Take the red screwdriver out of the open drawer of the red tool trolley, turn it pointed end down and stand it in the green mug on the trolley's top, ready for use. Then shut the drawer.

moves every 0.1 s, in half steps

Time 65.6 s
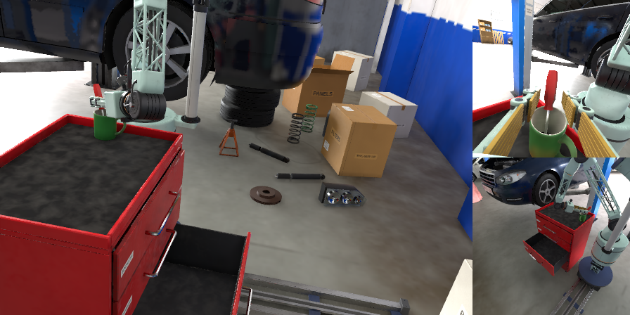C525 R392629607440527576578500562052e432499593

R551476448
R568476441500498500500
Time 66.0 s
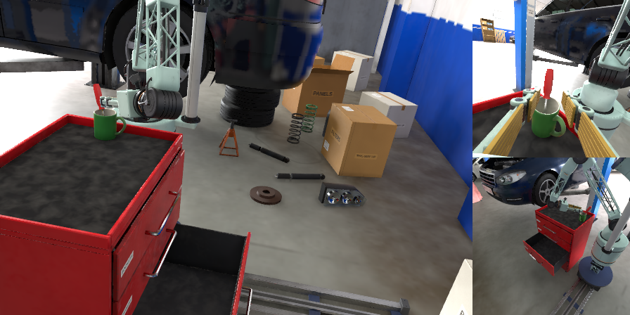C525 R406624595439528574577500564052e440501594

R596500448502494500460
R597508452502494500460
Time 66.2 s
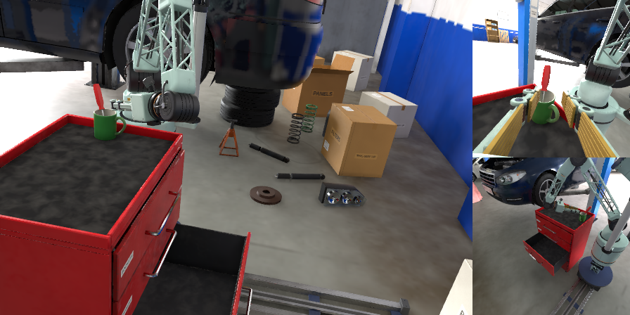C525 R417623589437528572575499566052e447503592

R600516455502492498500
R600520457502492498460
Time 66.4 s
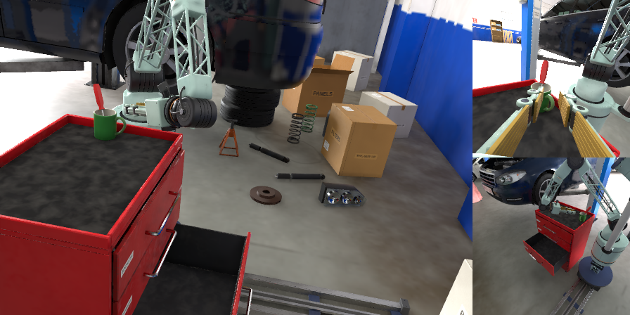C525 R428625583435528570573499569029e454507591

R601524461500492498471
R599530461500492498500
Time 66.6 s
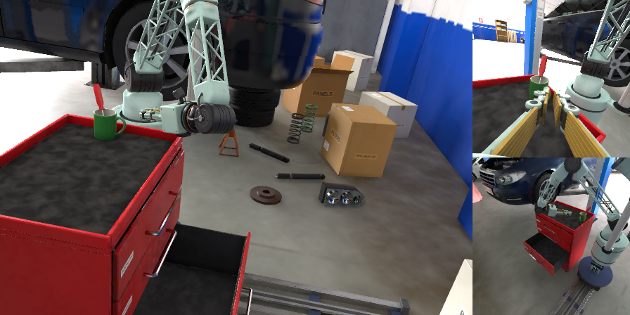C525 R439627579432529568570498571009e462512589

R598532464501492496500
R600538465499492496500
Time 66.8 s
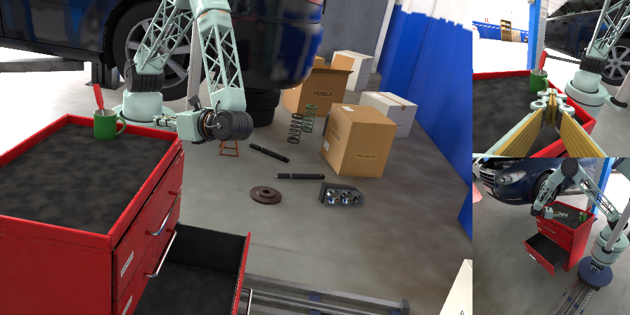C525 R449631575430529565568497573000e470517588

R599540469499492496500
R595544468497490495500
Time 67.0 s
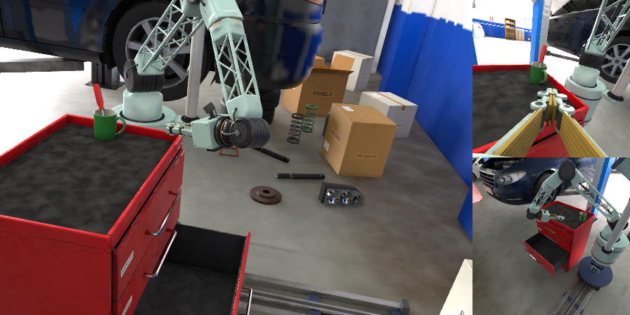C525 R460635571428530563565497576000e478523586

R593550469497490493500
R592554471497490493500
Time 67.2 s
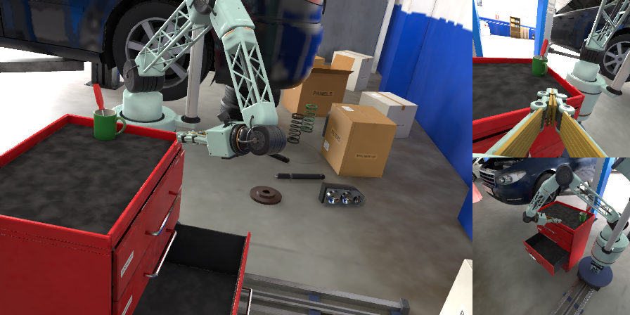C525 R471640567427532560562496578000e485529586

R590560473495490493500
R590564475496490491500
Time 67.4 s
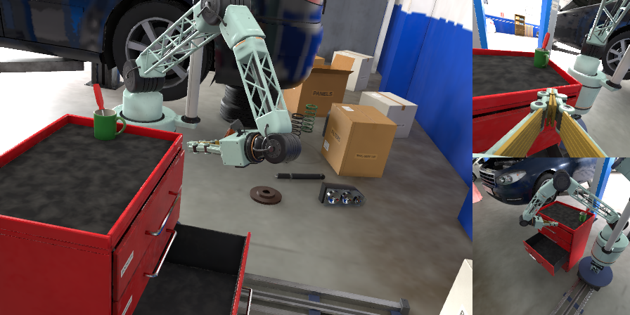C525 R478644565425534557560496580000e492536585

R585568476496488491500
R583572476494488490500
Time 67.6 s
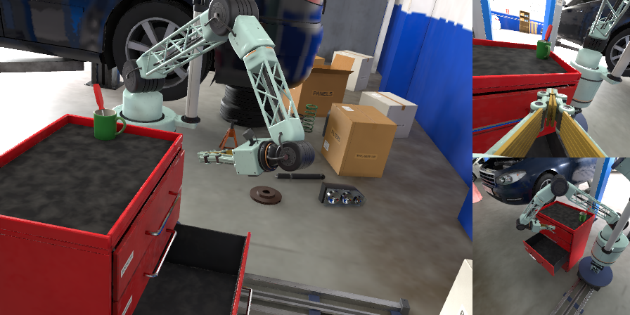C525 R490653561424537553555495583000e499542585

R581574477492488490500
R579576477492488488500
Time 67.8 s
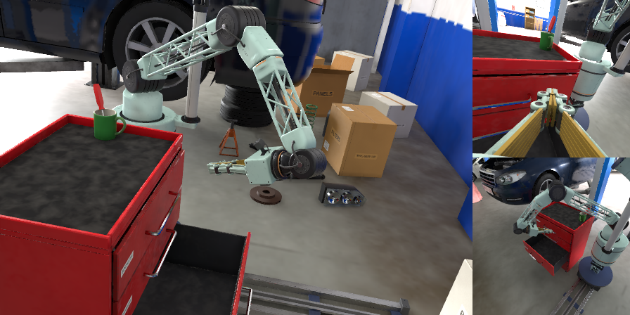C525 R497659559423540550552495585000e505550585

R577578478494488488500
R577582478494488488500
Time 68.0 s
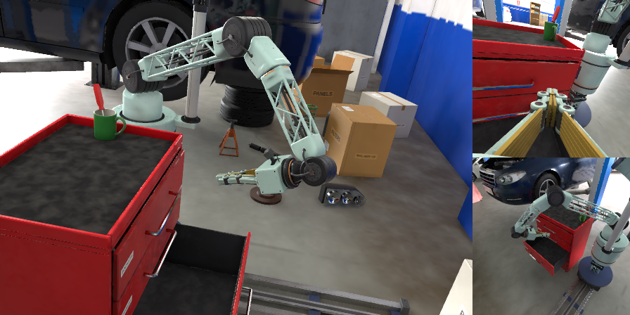C525 R507669556422544545548495588000e511557585

R574584480492486488500
R572584479492486488500
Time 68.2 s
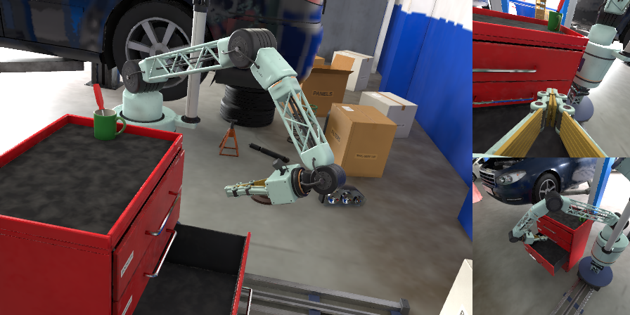C525 R515678554422547540543495590000e516565586

R570584481492486488500
R568588478491486486500
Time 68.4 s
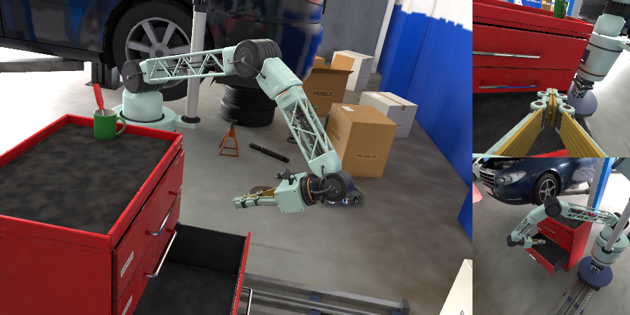C525 R523687551422551536539495592000e521573586

R566590480491486486500
R564594479493488486500
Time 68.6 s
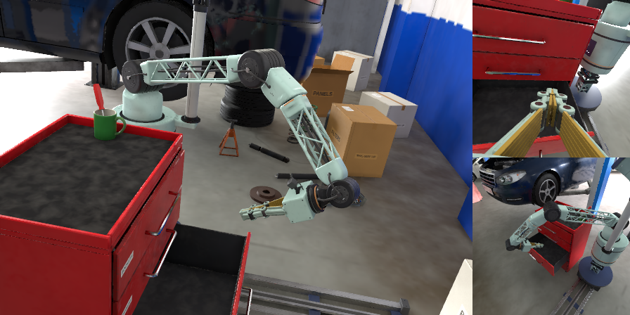C525 R530696549422555531534496594000e526580587

R561596483492488488500
R555596482490486488500
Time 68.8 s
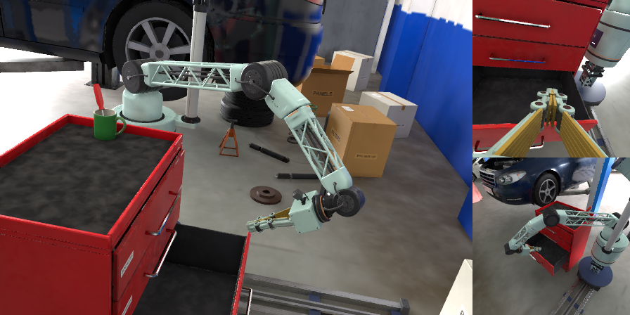C525 R537706547423558527531496595000e529590588

R549602482491486486500
R543604481493486486500
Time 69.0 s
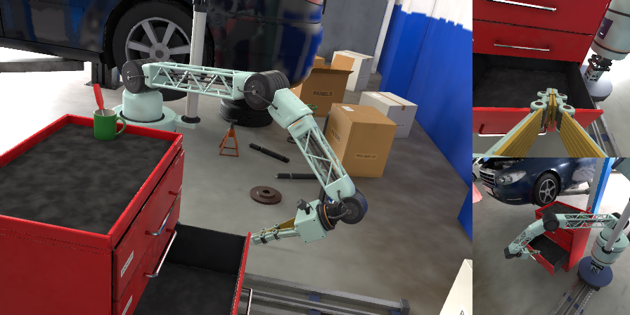C525 R542717545424561522526497596000e533598589

R535608481492486488500
R526610483492488488500
